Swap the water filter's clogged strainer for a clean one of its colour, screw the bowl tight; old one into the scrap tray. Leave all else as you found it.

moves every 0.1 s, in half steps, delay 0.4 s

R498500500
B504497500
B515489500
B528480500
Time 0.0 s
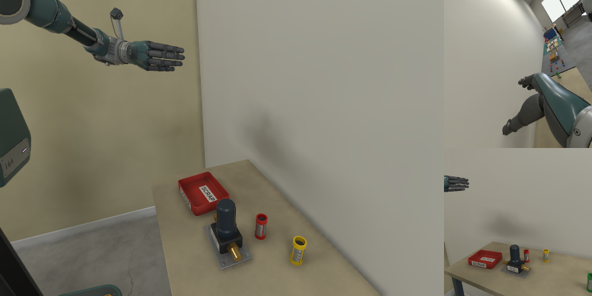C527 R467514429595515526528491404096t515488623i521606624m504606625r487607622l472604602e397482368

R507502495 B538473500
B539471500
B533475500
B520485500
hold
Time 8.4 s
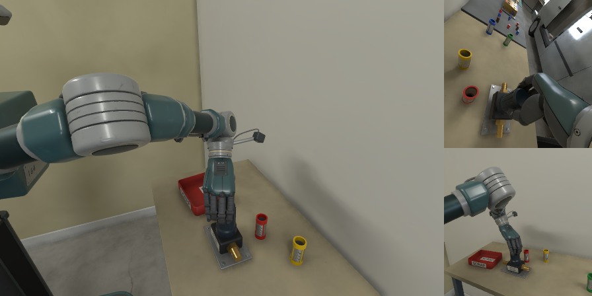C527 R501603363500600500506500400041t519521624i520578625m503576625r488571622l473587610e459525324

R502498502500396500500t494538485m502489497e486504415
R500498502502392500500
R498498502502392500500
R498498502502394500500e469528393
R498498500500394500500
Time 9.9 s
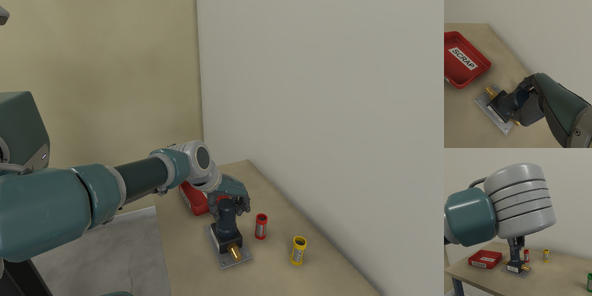C527 R501603362500600500572500570041t513521624i521577625m504577625r488571622l473587610e443533277

hold
hold
hold
hold
R498498502
hold
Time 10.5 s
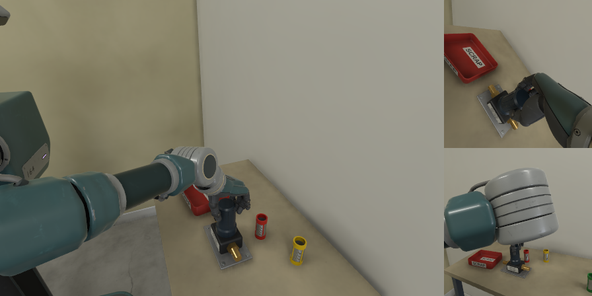C527 R501603362500600501567499575041t514521624i522577625m504577625r488571622l473587610e442534276

Rt505539485m500486496
hold
Rt503527493i499485498m500491498
R497500506t500506499i500496500m500498500
Rt500499500i500501500m500501500r500501500
R497500506498502502500t500499500i500501500m500501500r500502500l500502499
R497500506498504502500t500500499i500502500m501502500r500503500l500503499
R497498506500510500500t500499500i500503500m501503500r500503500l500504499
R497498504500520498500t501493500i500507500m500507500r500509500l499508497
R498498502500542500500t502493500i500505500m500504500
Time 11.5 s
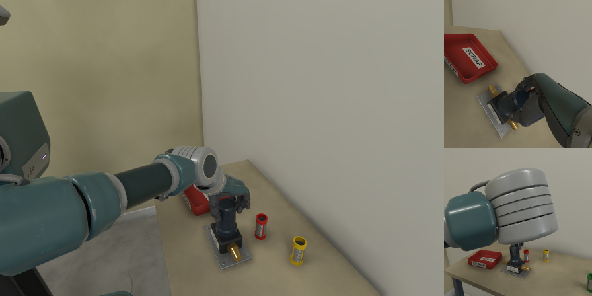C527 R501603362500600500567500574046t513517624i522578625m504578625r488572622l473587610e442533276

R498500502498564500500t502495500i499501500m499501500
R497500504498586500500t501500500i499498500m500498500l500500501e522506527
R499500504500602500500l500497501
R502500502500612498500m500499500
R502498502498614498500l500498501
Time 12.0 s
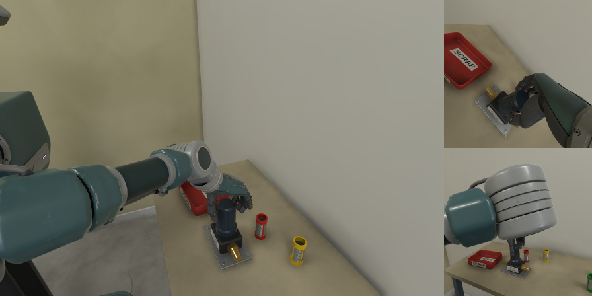C527 R501603363500600500584500554059t514510624i522584625m504583625r488582622l472594607e444531279

R500498502498616500500l499501500e547490598
R498500500498616500500l499500500
R500498500498616500500e534494600
R498500500500616500500l500498500
R498500500500616502500l500496500e522510586
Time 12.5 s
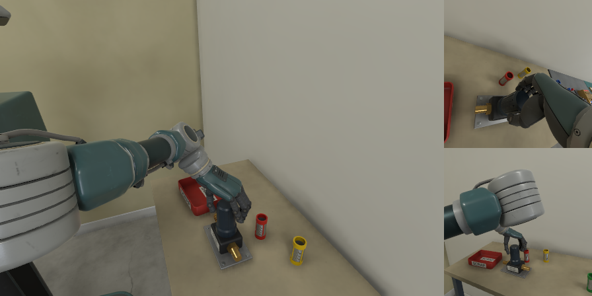C527 R502603363500600500593500464056t515511624i521582625m504582625r488582622l472590609e454531295

R496502497500616502500e514500583
R496498497498614502500l500498500e510500574
R496496499498614500500e509510564
R496500499500614500500e507518549
R496500499500614500500
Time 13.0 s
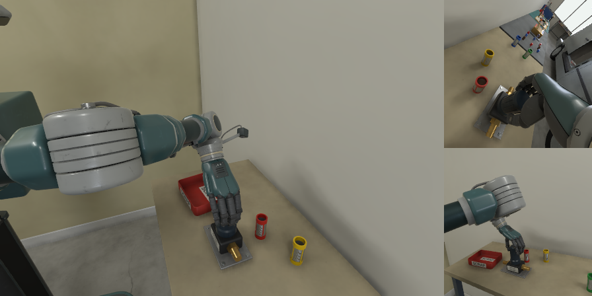C527 R502603362500600501520501402056t515511624i521582625m504582625r488582622l472585609e460531317

R496498499500614500500
R494500499500614500500
R494498499498612500500
R494498499498612500500e501518466
R494500499500614498500
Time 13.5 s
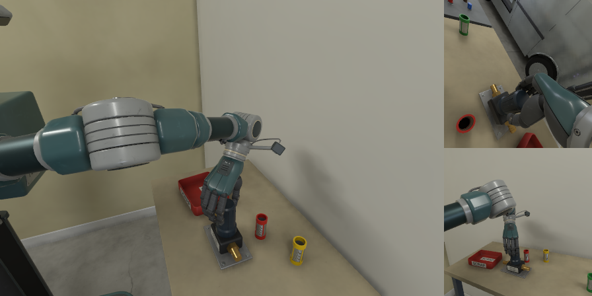C527 R502603362500600500429500430056t515511624i521582625m504582625r488582622l472585609e462536327

R494500499500614498500
R494498499500614498500
R493498503500614500500
R493498505500614498500
R493498505500614498500
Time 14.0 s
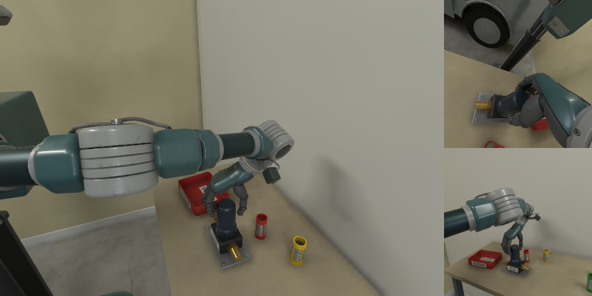C527 R501603362500600500402500521056t515511624i521582625m504582625r488582622l472585609e461539315

R495498503500614498500
R495498503500610498500
R495500503500594498500
R495498505500570498500e469478461
R495498505500540498500
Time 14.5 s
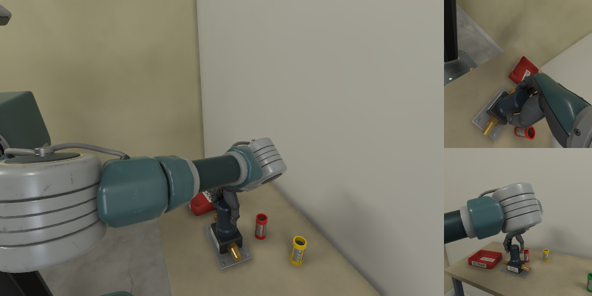C527 R501603362499600499464500593056t515511624i521582625m504582625r488582622l472585609e452536290

hold
hold
hold
hold
Rt500501500r500499500
